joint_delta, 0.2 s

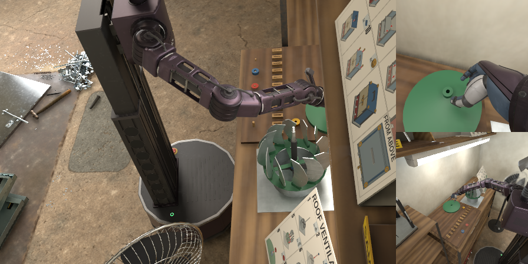R joints 72 46 -91 70 69 -27 61, 651 -220 99, 14 47 -87, 96 -28 0, 28, tips 12 11 104, 13 68 105, 5 37 62, -8 34 55, -18 33 50. Torso joints 756. Base. Camera 379 -1284 1356, -13 62 -77, 98 -2 -18

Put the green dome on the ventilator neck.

R493490499490494512507500t500500500i500500500m500500500l500499499
